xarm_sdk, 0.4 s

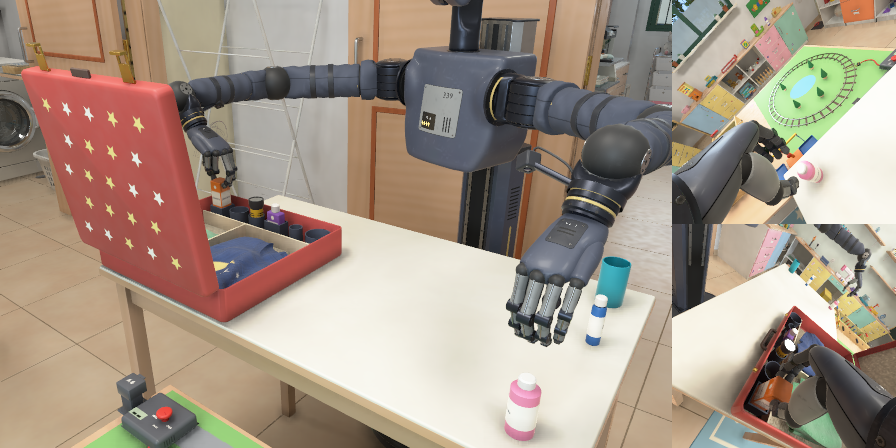R 586 -271 116, 0 0 -100, -28 96 0, 30, tips 15 23 124, 24 68 126, 6 69 125, -10 42 58, -22 42 52. L 579 609 162, 0 0 -100, -100 -9 0, 35, tips 15 -22 124, 21 -72 125, 4 -72 125, -13 -72 121, -28 -74 109. Base. Camera 1120 927 533, -55 -74 -38, -80 60 0
right.set_servo_cartesian([585.7, -270.8, 116.4, 179.8, 0.0, -164.0])
right.set_gripper_position(266)
right.move_thumb(15.2, 23.3, 124.4)
right.move_index(23.6, 67.9, 125.9)
right.move_middle(6.3, 68.9, 125.3)
right.move_ring(-9.7, 41.6, 57.7)
right.move_little(-21.9, 41.6, 52.5)
left.set_servo_cartesian([579.0, 608.8, 162.1, -180.0, 0.1, -85.0])
left.set_gripper_position(311)
left.move_thumb(15.3, -21.6, 124.1)
left.move_index(20.8, -71.6, 124.9)
left.move_middle(3.8, -71.8, 125.0)
left.move_ring(-12.8, -72.3, 121.2)
left.move_little(-28.0, -74.4, 109.1)
base.move(0.0, 0.0, 0.0)

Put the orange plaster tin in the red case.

right.set_servo_cartesian([586.2, -271.0, 105.8, 179.8, 0.1, -164.0])
right.set_gripper_position(137)
right.move_thumb(17.0, 32.4, 123.4)
right.move_index(22.8, 62.7, 124.5)
right.move_middle(6.3, 65.0, 123.5)
right.move_ring(-9.7, 42.5, 56.9)
right.move_little(-21.3, 40.8, 53.0)
left.set_servo_cartesian([578.8, 608.9, 162.3, -180.0, 0.1, -85.0])
left.move_thumb(15.2, -21.7, 123.9)
left.move_index(21.1, -72.2, 124.9)
left.move_middle(3.7, -72.3, 125.0)
left.move_little(-27.7, -73.7, 109.4)
